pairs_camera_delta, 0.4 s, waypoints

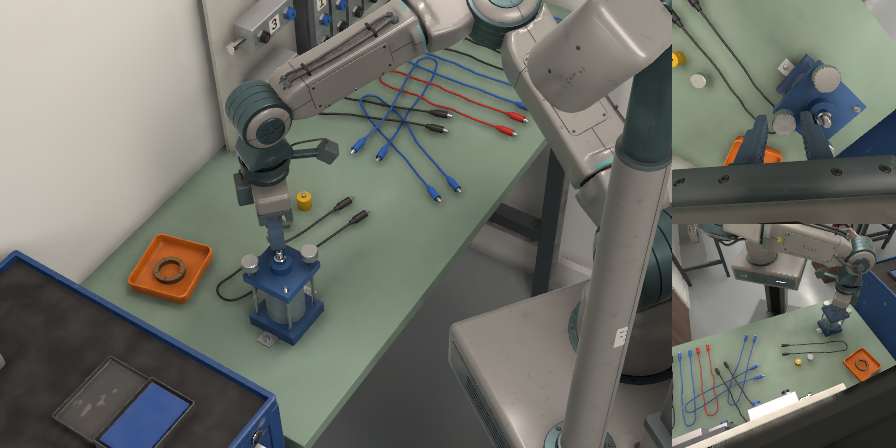R -88 10 1607, 5 68 73, 21 71 -67, 34. Base. Camera 1336, -5 -67 -74

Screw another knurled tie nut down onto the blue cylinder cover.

position x=+0 y=+0 z=+1 rotation rx=+2.5 ry=+29.7 rz=+32.4 grip=-34 | base forward=+0 left=+0 turn_left=+0.0
